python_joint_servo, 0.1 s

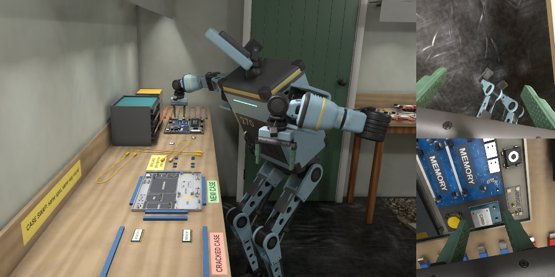R joints 114 113 -102 47 104 -79 -127, 51 -862 39, 0 0 -100, 85 -52 0, 50. L joints 137 90 -92 135 -80 100 -106, 334 389 153, 0 0 -100, 47 -88 0, 110. Torso joints 364. Base. Camera 1168 1287 591, -51 -81 -28, -85 53 1
right.servo_j([1.998, 1.979, -1.787, 0.814, 1.813, -1.375, -2.217])
right.gripper.move(0.050)
left.servo_j([2.389, 1.565, -1.614, 2.352, -1.396, 1.748, -1.853])
left.gripper.move(0.110)
torso.move(0.364)
base.move(0.000, 0.000, 0.000)

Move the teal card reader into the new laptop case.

right.servo_j([2.026, 1.971, -1.839, 0.808, 1.825, -1.349, -2.210])
